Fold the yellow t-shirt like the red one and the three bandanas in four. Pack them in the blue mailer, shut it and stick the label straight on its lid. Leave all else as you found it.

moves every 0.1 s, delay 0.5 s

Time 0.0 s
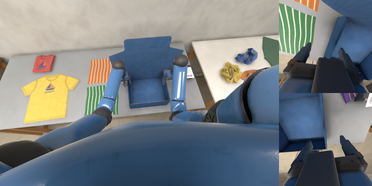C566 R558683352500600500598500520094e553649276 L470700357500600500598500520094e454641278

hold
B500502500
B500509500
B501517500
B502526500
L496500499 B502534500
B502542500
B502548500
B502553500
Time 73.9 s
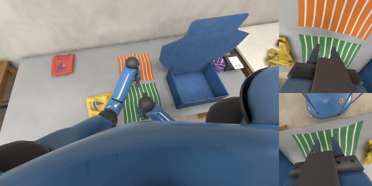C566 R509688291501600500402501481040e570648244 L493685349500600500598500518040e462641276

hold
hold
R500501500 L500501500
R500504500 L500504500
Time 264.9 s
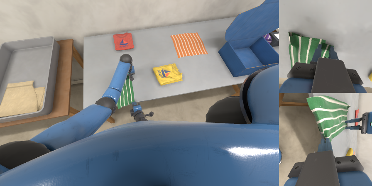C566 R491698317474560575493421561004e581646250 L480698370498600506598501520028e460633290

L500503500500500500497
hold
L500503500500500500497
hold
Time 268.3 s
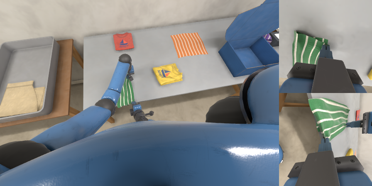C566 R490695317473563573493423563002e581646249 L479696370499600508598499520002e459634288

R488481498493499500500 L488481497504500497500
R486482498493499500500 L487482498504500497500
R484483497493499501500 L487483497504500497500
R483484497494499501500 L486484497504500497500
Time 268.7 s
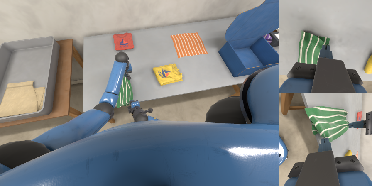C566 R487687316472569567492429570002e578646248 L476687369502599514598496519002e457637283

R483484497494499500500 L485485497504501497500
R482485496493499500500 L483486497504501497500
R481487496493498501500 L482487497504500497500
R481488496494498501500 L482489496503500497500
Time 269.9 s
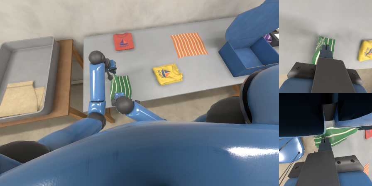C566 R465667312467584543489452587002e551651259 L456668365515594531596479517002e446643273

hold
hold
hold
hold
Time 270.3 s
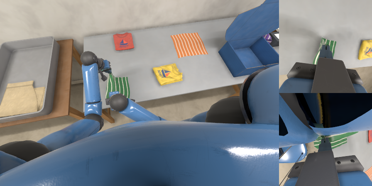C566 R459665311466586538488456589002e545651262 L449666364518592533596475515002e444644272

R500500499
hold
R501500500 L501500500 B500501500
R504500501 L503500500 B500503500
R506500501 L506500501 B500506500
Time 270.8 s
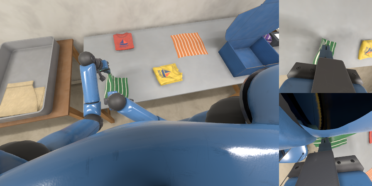C566 R458664311466587536488458590002e543650262 L448666364519592533596475515002e443644272

R507500501 L508500501 B500508500
R509500502 L509499502 B500510500
R511500502 L510499502 B500512500
R512499502 L512500503 B500513500
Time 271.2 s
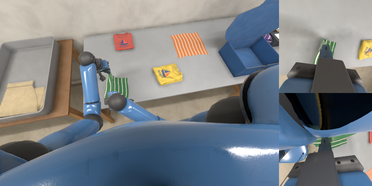C566 R458664311466587536488458590002e543650262 L448666364519592533596475515002e443644272

R513499503 L514500503 B500514500
R515500503 L514499503 B500515500
R515500503 L515499503 B500515500
R514500503 L514500503 B500515500
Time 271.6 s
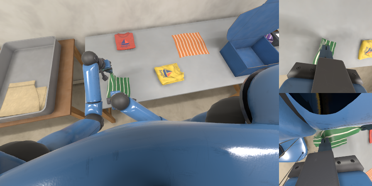C566 R462664312466587536488458590002e546651261 L452666365519592533596475515002e445644272

R514500503 L514500502 B500514500
R513500502 L513500502 B500513500
R512500502 L512499502 B500512500
R510500502 L510499502 B500511500
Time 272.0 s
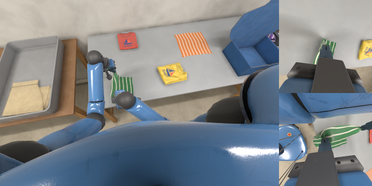C566 R468664313466587536488458590002e551651259 L458666366519592533596475515002e447643273

R508499502 L508500502 B500508500
R506499501 L506500501 B500506500
R504500500 L504499501 B500504500
hold
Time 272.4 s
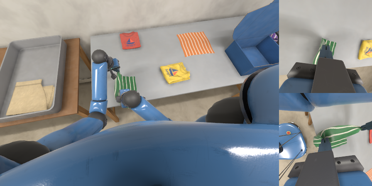C566 R474664314466587536488458590002e555651257 L464666367519592533596475515002e449643274

L501500500
hold
hold
R500500500
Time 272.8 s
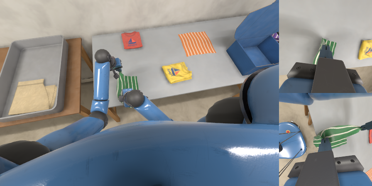C566 R477664315466587536488458590002e557651256 L467666368519592533596475515002e450643275

hold
hold
hold
hold
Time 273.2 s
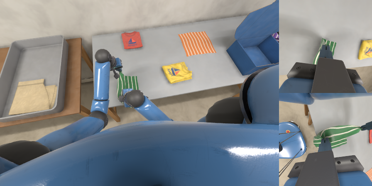C566 R477664315466587536488458590002e557651255 L467666368519592533596475515002e449643275

R500501500 L500501500
R500503500 L501503500
R500505500501500500500 L501507500499501500500
R501508499502500499500 L502510500499502500500
R502512499502500499500 L504513501499503500500
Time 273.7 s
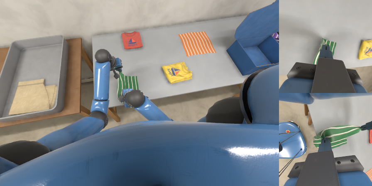C566 R477664315466587536488458590002e557651255 L467666368519592533596475515002e450643275

R503515499502500499500 L507517501498503501500
R504517499504501499500 L508518501498503501500
R505519499505501499500 L510518501497503501500
R509520500505501498500 L512518501497503501500
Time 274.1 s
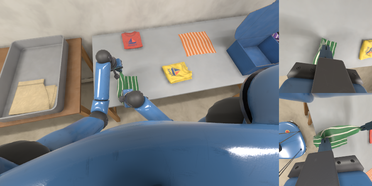C566 R477666315466586537488457589002e558651255 L468668368519593532596475515002e450643275

R512518501506501498500 L512517502497502502500
R513518501506501499500 L513516502497502502500
R513518500506502499500 L514514502497503501500
R513518500506502498500 L513514502498502501500
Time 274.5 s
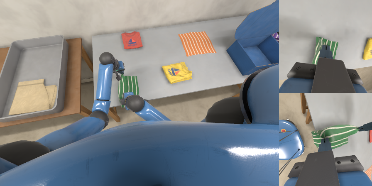C566 R479673314468585542488453587002e562650253 L471676368520594529597476511002e450642275

R513517501507501498500 L513515501497502502500
R513517502507501499500 L513516502497502502500
R513517502507501499500 L513515503497502501500
R513516502506501499500 L512514502498501501500
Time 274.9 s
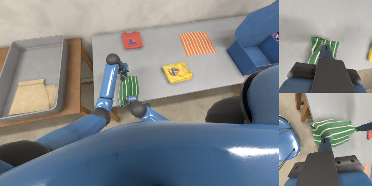C566 R483681315470582549488446584002e569649249 L476683369518595524597479509002e453641278

R512514501505501499500 L511512502498501501500
R509511501504501499500 L509510501498501501500
R507509501504501500500 L507507501499501501500
R505506501 L505505500
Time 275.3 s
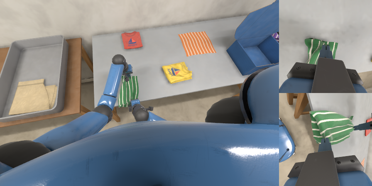C566 R489689315474577558489438577002e576647247 L482690370517597518598482506002e455639281

R503503500501500500500 L503503500
L501501501500500500500
hold
hold
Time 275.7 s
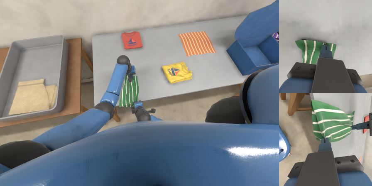C566 R494695316476573564489433573002e580645245 L486695371515598515599484505002e458636285

hold
hold
R501500500 L501500499499500501500
L503499499499500502500
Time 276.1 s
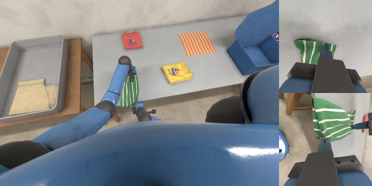C566 R495697316476572566489431571002e582645245 L488697371515598514599484505002e459636286

R501500500 L505499500499500503500
R501500499 L506499500498500504500
R502500499 L506500499497500505500
R502499499 L506501499497500506500
R501499499 L505500499497500506500
L503500499498500504500
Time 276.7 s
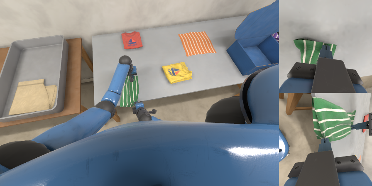C566 R495697316476572565489431572002e582645245 L488697371514598514599485505002e460635286

L501500500499500502500
hold
L500500500
hold
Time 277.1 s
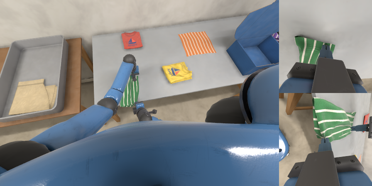C566 R496697316476572565489431572002e582645245 L491697371506599510600493506002e463632289

R500500500501500500540
R500498501501500500540
R500497502500500500540
R499495504499500500540
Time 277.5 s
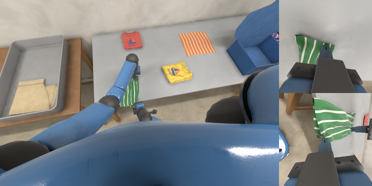C566 R496697316476572565489431572002e583644245 L492697371502600508600498506002e465631291

R498492505498500499540
R499491504497500499529
R500491501
R501491496497500500500
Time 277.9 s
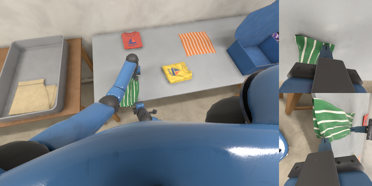C566 R496696316476571566489430571004e583644245 L492697371502600508600498506002e465631291

R501492491495500500500
R501493488495500500500
R501495488496499500500
R501497490497499500500
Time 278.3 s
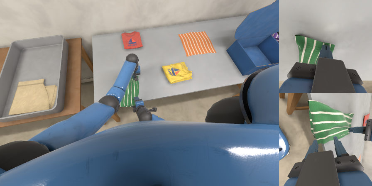C566 R496693318476573564489433573055e581645244 L492697371502600508600498506002e465631291

R501499492497500499500
R500499495
hold
R500500500
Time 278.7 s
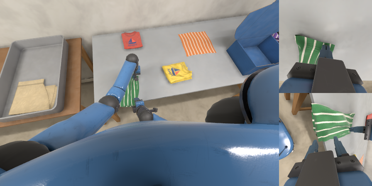C566 R496690314476577559488438577055e581645244 L492697371502600508600498506002e465631291

hold
hold
L500500500
L500501500
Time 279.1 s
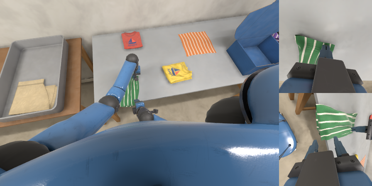C566 R496689311477579556488440579055e582644244 L492697371502600508600498506002e465631291

L500501500
L500501500
L500501500
L500501500
L500501500
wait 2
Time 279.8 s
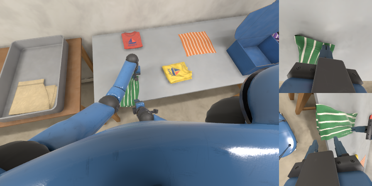C566 R496689311477579556488440579055e583644244 L492697371502600508600498506002e465631291

hold
L499501501
L497501503
L496501504
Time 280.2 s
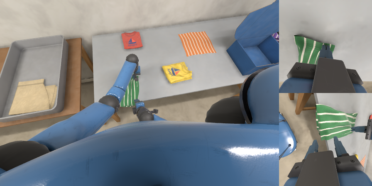C566 R496689311477579556488440579055e583644244 L492698371502600508600498506002e465630291

L496501505
L495502506
L494502507
L494501506
L495501505
L497502504
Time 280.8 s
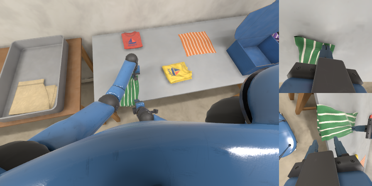C566 R496689311477579556488440579055e582644244 L491698372502600508600497506002e465630292

L498502502
hold
hold
hold
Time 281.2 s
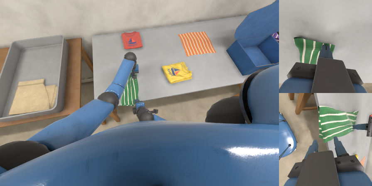C566 R496689311477579556488440579055e582644244 L488698375502600508600497506002e464628295

R499503501501500500500
R498506502502500501500
R497510502503500501500
R496513503504500501500
R495514504505500501500
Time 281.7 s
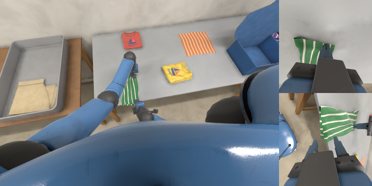C566 R496689311477579556488440579055e582644244 L488698376502600508600497506002e464627296

R496514505505500501500
R497513507506501502500
R497511509507501502500
R497508511509500502500
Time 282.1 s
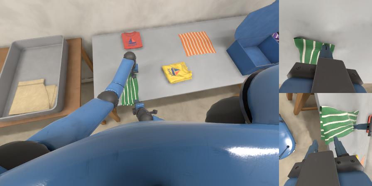C566 R495693312476577559488437577055e583644245 L488698376502600508600497506002e464627296

R497504513509500502500
R497498511507500502500
R499492507505501501500
R500491502
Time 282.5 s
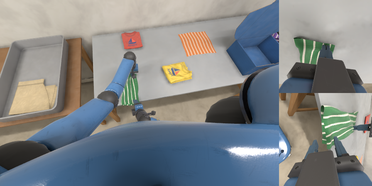C566 R494698314475572565490431572055e582645247 L488698376502600508600497506002e464627296

R500493498
R500496497
hold
hold
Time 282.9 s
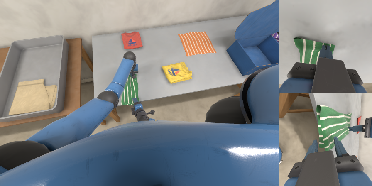C566 R493699319473562574493422563055e581645247 L488698376502600508600497506002e464627296

R500500501
R500500501500500500497
hold
R500500500
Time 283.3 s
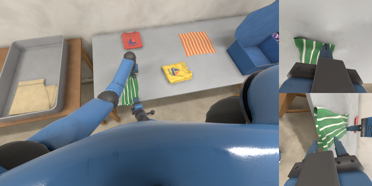C566 R493697319474561575493421562055e582645248 L488698376502600508600497506002e464627296

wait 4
R500500500500500500497
hold
R500500500500500500497
hold
R500500501500500500497
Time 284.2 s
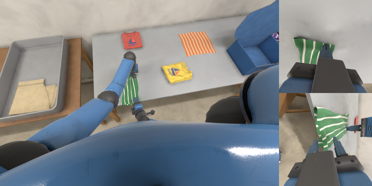C566 R493697319473561575493421561052e582645248 L488698376502600508600497506002e464627296

hold
R500500500500500500497
hold
R500500500500500500497
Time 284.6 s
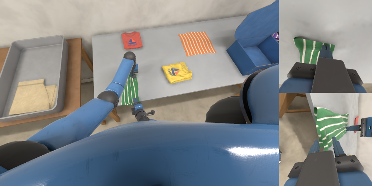C566 R493697319473561575493421561046e582645248 L488698376502600508600497506002e464627296

hold
R500500500500500500497
hold
R499500501500500500497
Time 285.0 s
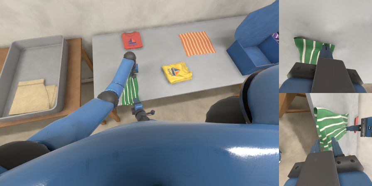C566 R493697319473561575493421561040e582645247 L488698376502600508600497506002e464627296

hold
R500500500500500500497
hold
R500499500500500500497
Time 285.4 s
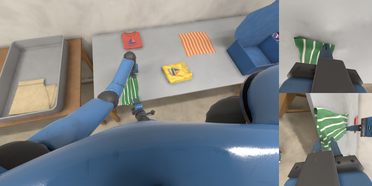C566 R493697319473561575493421561034e582645248 L488698376502600508600497506002e464627296

hold
R500500500500500500497
hold
R500500501500500500497
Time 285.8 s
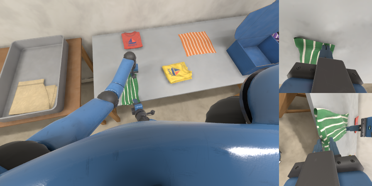C566 R493697319473561575493421561028e582645248 L488698376502600508600497506002e464627296

hold
R500500500500500500497
hold
R500500500500500500497
